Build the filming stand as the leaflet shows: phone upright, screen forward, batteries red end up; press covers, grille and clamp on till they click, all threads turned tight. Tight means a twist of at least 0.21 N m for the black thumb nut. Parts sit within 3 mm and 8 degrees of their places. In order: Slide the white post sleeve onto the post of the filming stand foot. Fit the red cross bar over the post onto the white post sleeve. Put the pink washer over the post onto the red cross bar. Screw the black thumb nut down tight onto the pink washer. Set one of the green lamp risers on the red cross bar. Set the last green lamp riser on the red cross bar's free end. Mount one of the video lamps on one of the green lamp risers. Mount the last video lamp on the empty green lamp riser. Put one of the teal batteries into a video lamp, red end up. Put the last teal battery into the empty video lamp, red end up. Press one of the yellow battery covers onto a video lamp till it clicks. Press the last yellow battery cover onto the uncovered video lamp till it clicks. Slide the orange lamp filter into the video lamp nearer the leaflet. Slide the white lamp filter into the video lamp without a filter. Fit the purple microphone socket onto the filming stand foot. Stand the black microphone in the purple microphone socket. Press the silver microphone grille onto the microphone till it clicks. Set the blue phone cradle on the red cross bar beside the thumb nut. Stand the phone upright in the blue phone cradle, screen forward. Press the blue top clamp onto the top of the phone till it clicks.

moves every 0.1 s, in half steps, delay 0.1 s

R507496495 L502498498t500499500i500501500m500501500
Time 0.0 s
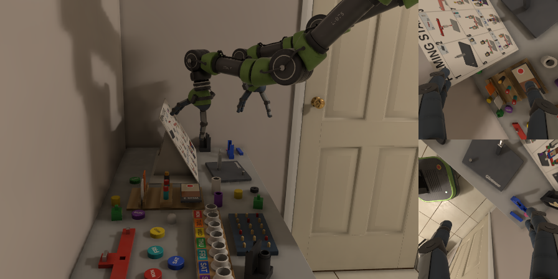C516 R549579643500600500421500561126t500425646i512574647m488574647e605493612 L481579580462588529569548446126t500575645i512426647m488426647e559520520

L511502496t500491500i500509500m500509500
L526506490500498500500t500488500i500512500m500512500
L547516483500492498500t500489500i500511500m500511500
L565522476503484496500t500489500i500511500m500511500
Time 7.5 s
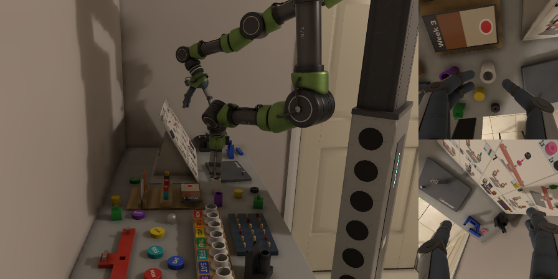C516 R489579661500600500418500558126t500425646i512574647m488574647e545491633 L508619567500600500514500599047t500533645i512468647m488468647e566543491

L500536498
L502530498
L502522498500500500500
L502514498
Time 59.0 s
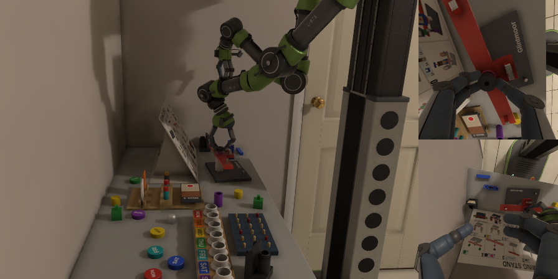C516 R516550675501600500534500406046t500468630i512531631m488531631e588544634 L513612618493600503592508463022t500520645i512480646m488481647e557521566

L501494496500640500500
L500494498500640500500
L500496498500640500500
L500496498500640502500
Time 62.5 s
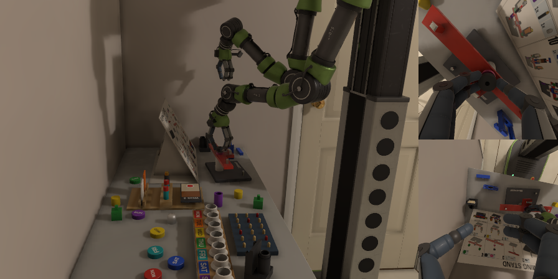C516 R516550675501600500534500406046t500468630i512531631m488531631e588544634 L512612618505600495417507555025t500522645i512480646m488480647e580538547

L503492496500382500500t500504500i500495500m500495500
L503494496500368500500t500505500i500495500m500494500
L500496498500362502500i500496500m500496500
L500498498500360502500t500502500
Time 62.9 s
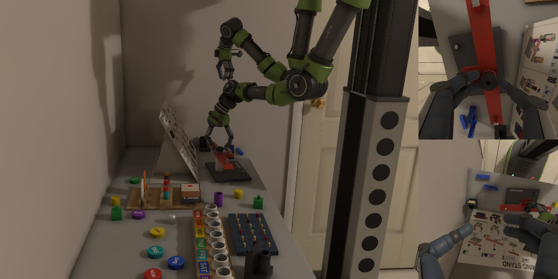C516 R516550675500600500534500406046t500468630i512531631m488531631e588544634 L512611617508600500401508494034t500526645i512476646m488475647e578536552

L500498498500360502500
L503498496500360502500i500499500
L505496497500360500500
L505496497498360500500
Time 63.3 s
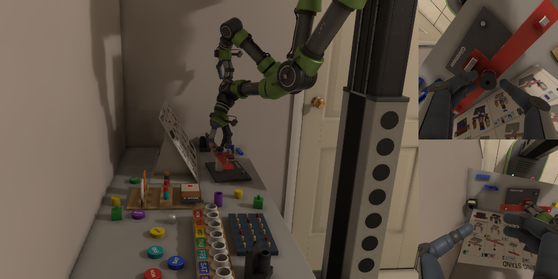C516 R516550675501600500534500406046t500468630i512531631m488531631e588544634 L512611618504600506439508421038t500529645i512474646m488473647e571530562

L505496497498360500500
L505496497498360500500
L505498497500360500500
L505498497500360500500
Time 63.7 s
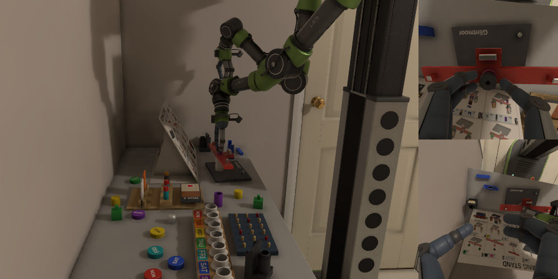C516 R516550675500600500534500406046t500468630i512531631m488531631e588544634 L512611618498600507520507402038t500529645i512473646m488473647e562521570

L503498496500360498500
L502496498500360498500
L504496501500360498500
L504498499500360500500
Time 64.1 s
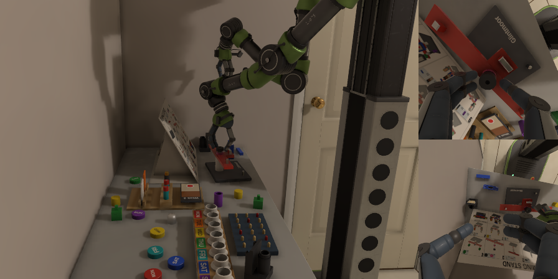C516 R516550675501600500534500406046t500468630i512531631m488531631e588544634 L512611618493600503587508451038t500529645i512473646m488473647e557519568

L504498501502360500500
L502498498502360500500
L502498500502360500500
L502498498502358500500
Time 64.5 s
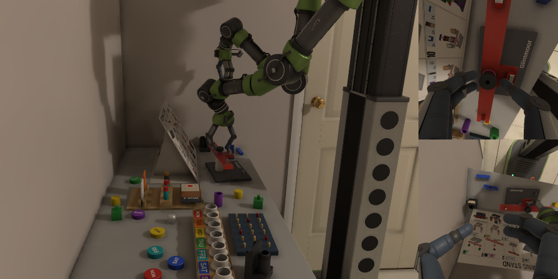C516 R516550675501600500534500406046t500468630i512531631m488531631e588544634 L512611618492600497594508533038t500529645i512473646m488473647e562527559

L502498500502360500500
L502500498502360500500
L502502500502362500500
L502502500502372500500
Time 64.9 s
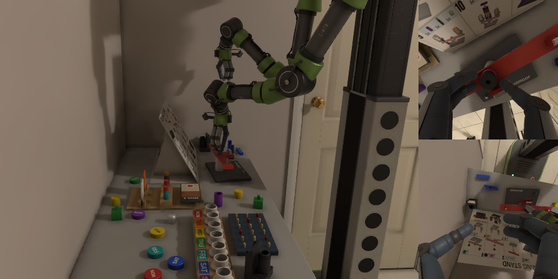C516 R516550675501600500534500406046t500468630i512531631m488531631e588544634 L512611618497600492536508593038t500529645i512473646m488473647e571535550

L500502500504388503500
L500502500504416503500
L502502500502440502500
L502500498500460500500
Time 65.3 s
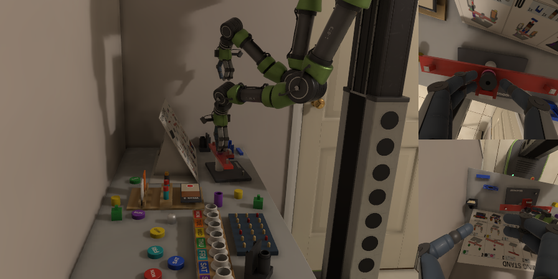C516 R516550675501600500534500406046t500468630i512531631m488531631e588544634 L512611618502600493468507594038t500529645i512473646m488473647e578538546

L502500498500472500500
L502500498500484500500
hold
L502498498
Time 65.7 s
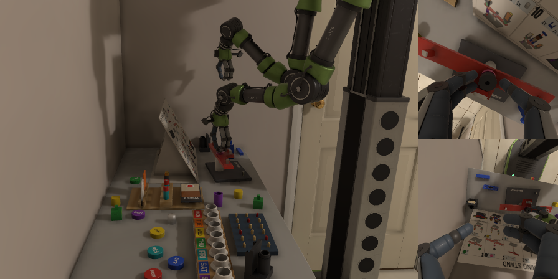C516 R516550675501600500534500406046t500468630i512531631m488531631e588544634 L512612618504600494450507586038t500529645i512473646m488473647e579538546

hold
hold
L502498498500504500500t500495500i500505500m500506500
L502498498500506500500
L502498498500510500500t500495500i500505500m500506500
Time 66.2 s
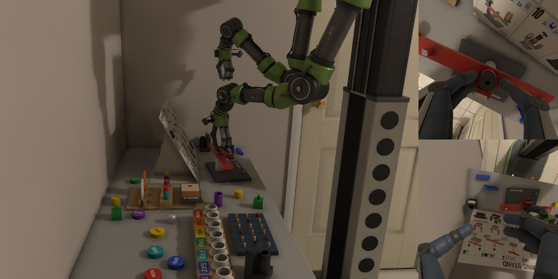C516 R516550675501600500534500406046t500468630i512531631m488531631e588544634 L512612618504600494450507586034t500526645i512475646m488476647e579538546

L502498498500512500500t500495500i500505500m500505500
L502500498500512500500t500499500i500501500m500501500
L502500498500516500500t500495498i500503499m500504498
L502500498500536500500t500490496i500507498m500509497
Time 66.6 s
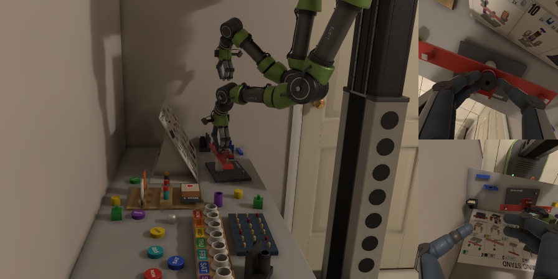C516 R516550675501600500534500406046t500468630i512531631m488531631e588544634 L512612618503600493456507589026t500523646i512479647m488480647e578538546

L504498499500562500500t500485495i500511497m500512496
L505498497500594500500t500486495i500510497
L505498497500618500500i500510497
L505498497502634500500
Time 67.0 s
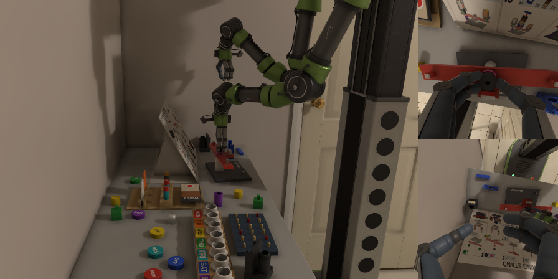C516 R516550675501600500534500406046t500468630i512531631m488531631e588544634 L512612618500600492495508600022t500521645i512481646m488482646e576537547

L505498497502640498500
L505498497500642498500
L503498496500642498500
L503498496500640498500
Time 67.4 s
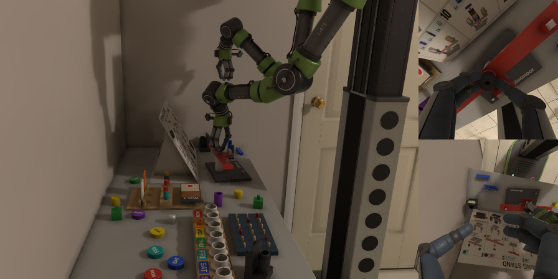C516 R516550675500600500534500406046t500468630i512531631m488531631e588544634 L512612618494600495571508570022t500521645i512481646m488482646e567532553

L503498496500640498500
L503498496498640498500
L503496496498640500500
L503496494498640500500
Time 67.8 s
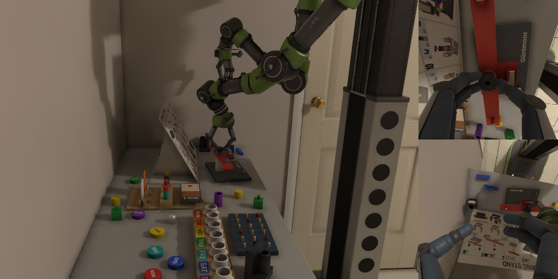C516 R516550675500600500534500406046t500468630i512531631m488531631e588544634 L512612618492600501599508492022t500521644i512481646m488482646e559523563

L501498496498642500500
L501498496498642500500
L501498496498642500500
L501498496500640500500
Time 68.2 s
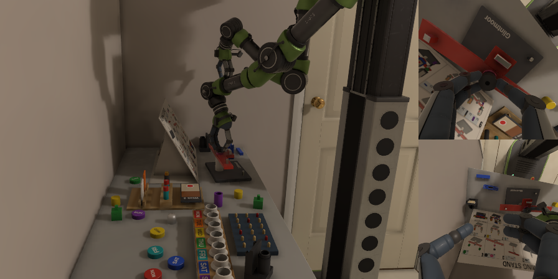C516 R516550675501600500534500406046t500468630i512531631m488531631e588544634 L512612617496600506559507420022t500521644i512481646m488482646e557517571

L501498496500640502500
L500498498500640502500
L500498498498640502500
L500498498498640502500
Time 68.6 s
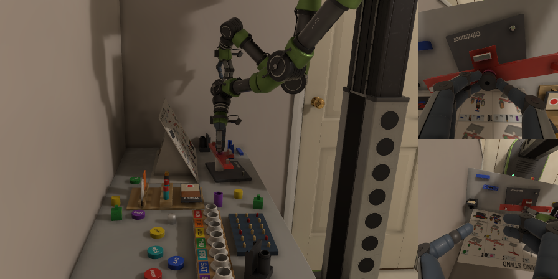C516 R516550675501600500534500406046t500468630i512531631m488531631e588544634 L512612617502600508478508403022t500521644i512481646m488482646e565524568

L500498498498640502500
L502498498500640502500
L502498498500642502500
L502498498500642500500
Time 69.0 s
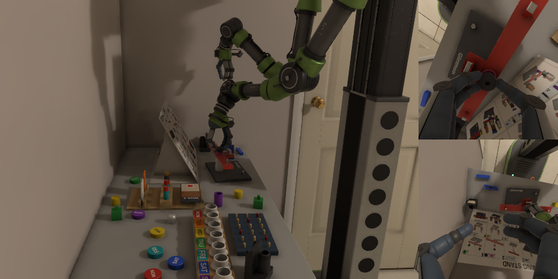C516 R516550675501600500534500406046t500468630i512531631m488531631e588544634 L512612618507600503412507452022t500521644i512481646m488482646e574532559

L502498498500638500500
L502498498502622502500
L502498498504604503500
L502498498502578500500
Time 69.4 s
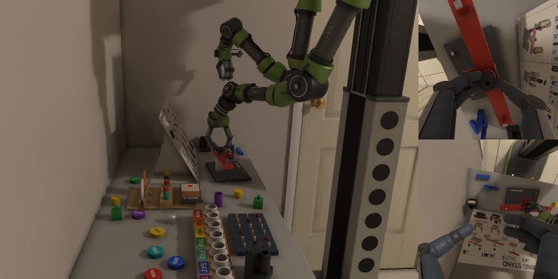C516 R516550675501600500534500406046t500468630i512531631m488531631e588544634 L512612618507600497405507530022t500521644i512481646m488482646e579537550

L502498498502556500500
L500498498502536500500
L500498498502524498500
hold
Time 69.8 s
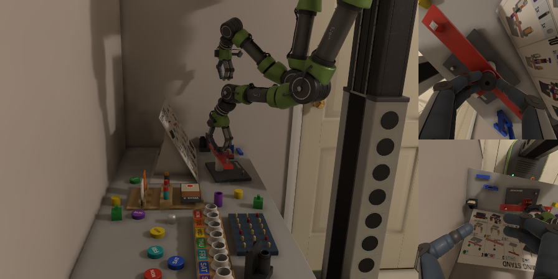C516 R516550675500600500534500406046t500468630i512531631m488531631e588544634 L512612618504600495420506560022t500521644i512481646m488482646e580538547

hold
hold
hold
L502498498500500500500
hold
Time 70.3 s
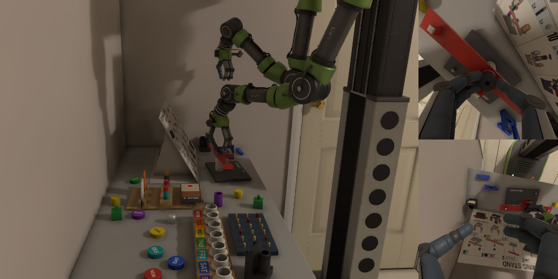C516 R516550675500600500534500406046t500468630i512531631m488531631e588544634 L512612618505600495423507563022t500521644i512481646m488481646e580538547

hold
hold
L500498498500492498500t500492498i500506498m500507498
L501496496502482498500t500499500i500501500m500501500
L501496496502460498500t500501500i500499500m500499500
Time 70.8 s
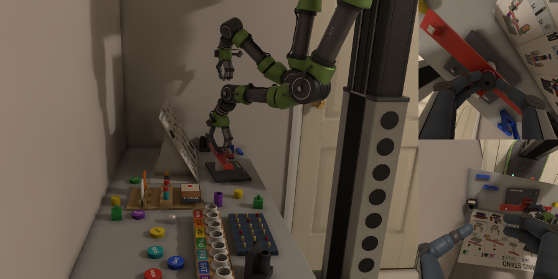C516 R516550675500600500534500406046t500468630i512531631m488531631e588544634 L512612618504600495422507563022t500521644i512481646m488481646e580538547

L501494496502434498500t500502500i500498500m500498500
L503494496500404498500t500503500i500496500m500497500
L503494496500380500500t500505500i500494500m500495500
L503494496500366502500t500506500m500495499
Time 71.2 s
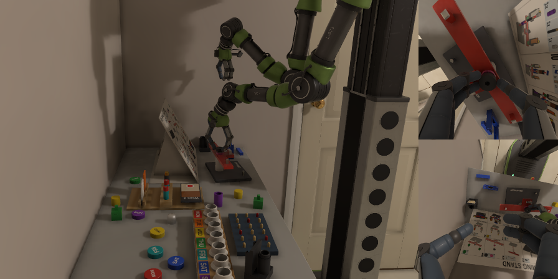C516 R516550675501600500534500406046t500468630i512531631m488531631e588544634 L512612618507600498406507532028t500524645i512478646m488478647e580538549

L502496498500362502500t500503500
L500496498500360502500i500498500m500498500
L500498498500360502500
L503498496500360502500
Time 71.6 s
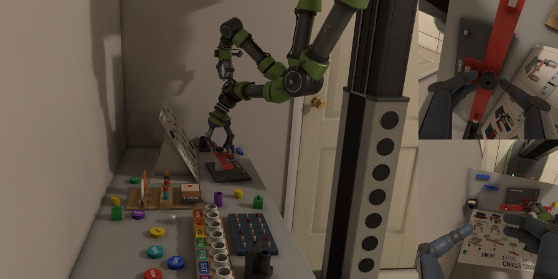C516 R516550675500600500534500406046t500468630i512531631m488531631e588544634 L512611617507600504412508453037t500528645i512474646m488473646e575534557

L503498496498360500500
L505496497498360500500
L505496497500360500500
L505496497500360500500
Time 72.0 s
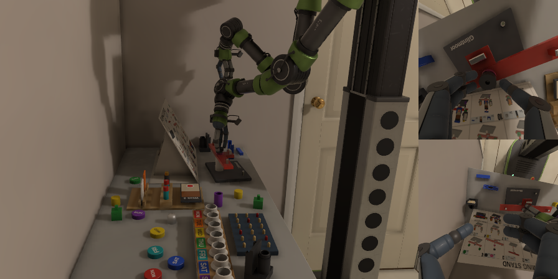C516 R516550675501600500534500406046t500468630i512531631m488531631e588544634 L512611617501600507478507403038t500528645i512473646m488473647e566525567

L505496497500360498500
L504496499500360498500
L502498498500360498500
L502498498500360500500
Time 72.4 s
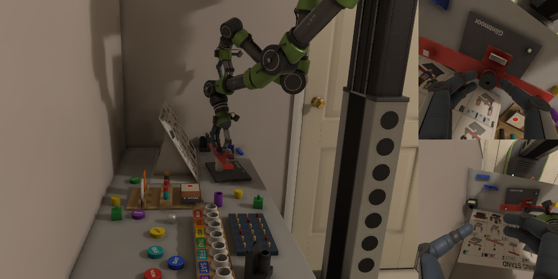C516 R516550675501600500534500406046t500468630i512531631m488531631e588544634 L512611618495600506559508419038t500528645i512473646m488473647e558519570

L504498499500360500500
L504498499500360498500
L504498499502360498500
L502498498502360498500
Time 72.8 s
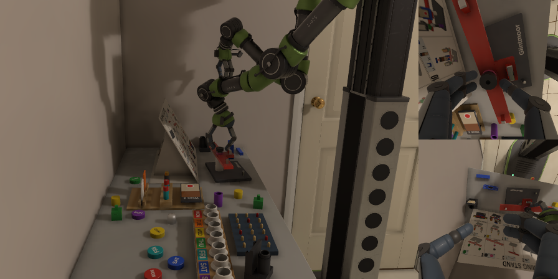C516 R516550675501600500534500406046t500468630i512531631m488531631e588544634 L512611618492600500599508491038t500528645i512473646m488473647e558522564

L502498498502358500500
L502498500502358500500
L502498500502360500500
L502500500502360500500
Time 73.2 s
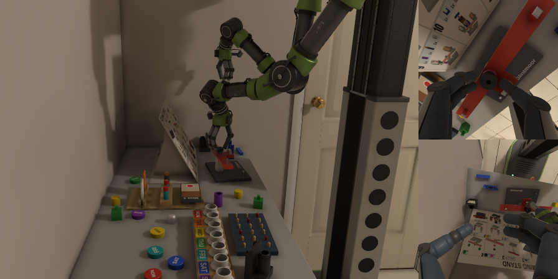C516 R516550675501600500534500406046t500468630i512531631m488531631e588544634 L512611618494600494571508570038t500528645i512473646m488473647e566531554

L502500498502362500500
L502502498502374500500
L500502500502390502500
L500502500502416502500
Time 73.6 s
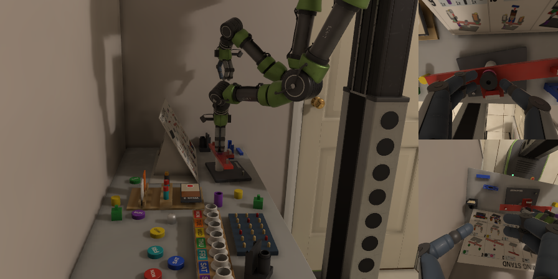C516 R516550675501600500534500406046t500468630i512531631m488531631e588544634 L512611618501600492496508600038t500528645i512473646m488473647e575537547

L502502500502440502500
L502500500502458500500
L502500498502472500500
L502500498500484500500
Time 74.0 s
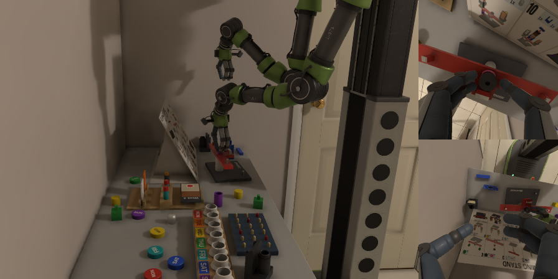C516 R516550675501600500534500406046t500468630i512531631m488531631e588544634 L512612618503600494455507589038t500528645i512473646m488473647e578538546

hold
hold
hold
L502498498500504500500t500497500i500504500m500504500
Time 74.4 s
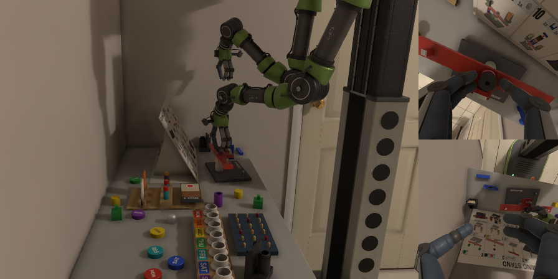C516 R516550675500600500534500406046t500468630i512531631m488531631e588544634 L512612618504600494449507586038t500528645i512473646m488473647e579538546

L502498498500508500500t500496500i500505500m500505500
L502498498500510500500m500505500
L502498498500510500500t500496500i500505500m500505500
L502498498500510500500t500496500i500505500m500505500
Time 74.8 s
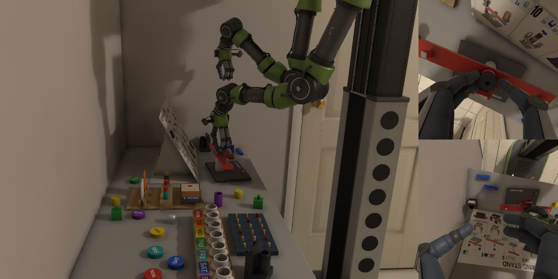C516 R516550675501600500534500406046t500468630i512531631m488531631e588544634 L512612618503600494452507588030t500525645i512477646m488478647e579538546

L502498498500516500500t500496500
L502498498500538500500t500501500i500501500m500501500
L502500498500564500500t500495498i500504498m500504498
L504500499500594500500t500489496i500508497m500508497
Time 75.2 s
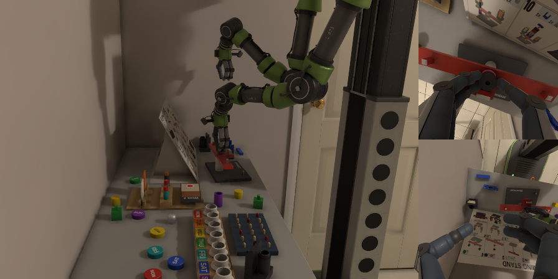C516 R516550675500600500534500406046t500468630i512531631m488531631e588544634 L512612618502600493467508594026t500523645i512480647m488480647e578538546

L504498499500618500500t500485495i500511496m500511496
L504498499502634500500m500510497
L505498497502640498500
L505498497502640498500
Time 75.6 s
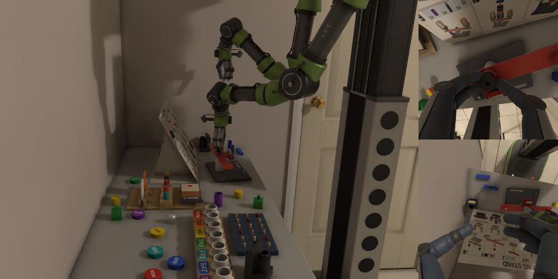C516 R516550675501600500534500406046t500468630i512531631m488531631e588544634 L512612618497600493536508593022t500521644i512481646m488482646e572535549

L505498497500640498500
L505498497500640498500
L503498496500640500500
L503498494498640500500
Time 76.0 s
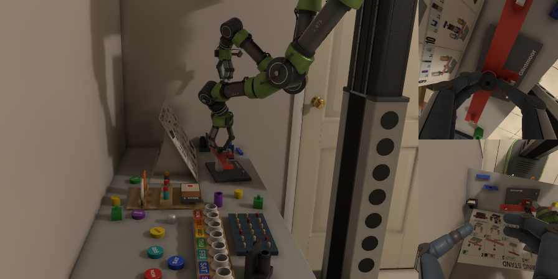C516 R516550675500600500534500406046t500468630i512531631m488531631e588544634 L512612618493600498594508534022t500521644i512481646m488482646e562528558

L503496494498640500500
L503496494498640498500
L503498494498640498500
L501498496498640498500
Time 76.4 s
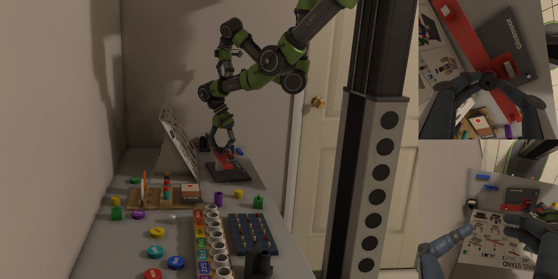C516 R516550675501600500534500406046t500468630i512531631m488531631e588544634 L512612618493600504587508452022t500521644i512481646m488482646e557519567

L501498496498642500500
L501496496498642500500
L501498496500640500500
L501498496500640502500
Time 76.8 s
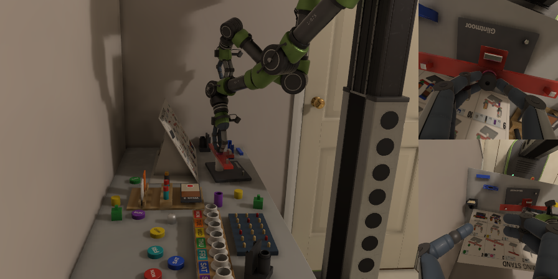C516 R516550675501600500534500406046t500468630i512531631m488531631e588544634 L512612617499600507520507402022t500521644i512481646m488482646e560519571

L500498498500640502500
L500498498498640502500
L500498498498640502500
L500498498500640502500
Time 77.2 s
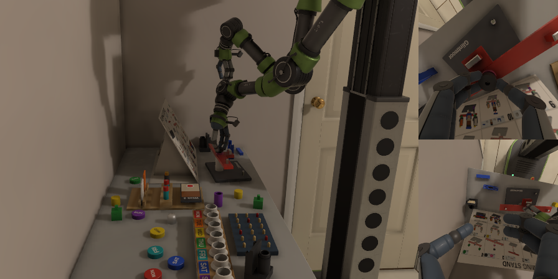C516 R516550675501600500534500406046t500468630i512531631m488531631e588544634 L512612618505600506440508420022t500521644i512481646m488482646e569528564

L500498498500640502500
L502498498500640502500
L502498498500638502500
L502498498502624500500
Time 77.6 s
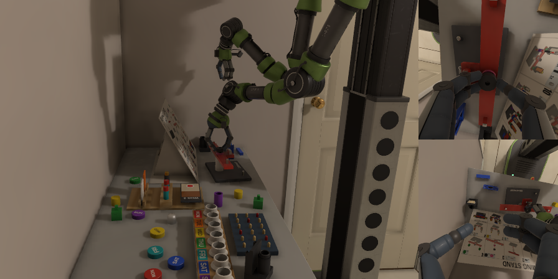C516 R516550675501600500534500406046t500468630i512531631m488531631e588544634 L512612618507600500401507493022t500521644i512481646m488482646e577535554

L502498498502604500500
L502498498502578500500
L502498498502556500500
L502498498502536500500
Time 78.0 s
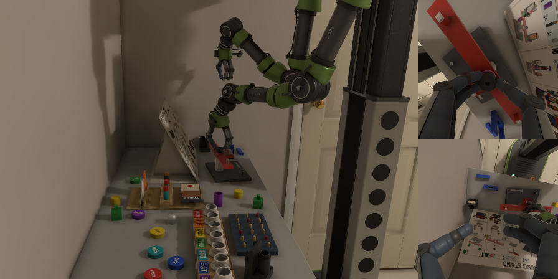C516 R516550675500600500534500406046t500468630i512531631m488531631e588544634 L512612618506600496414507551022t500521644i512481646m488481646e580538548

L502498498502524500500
hold
L500498498500506498500
hold
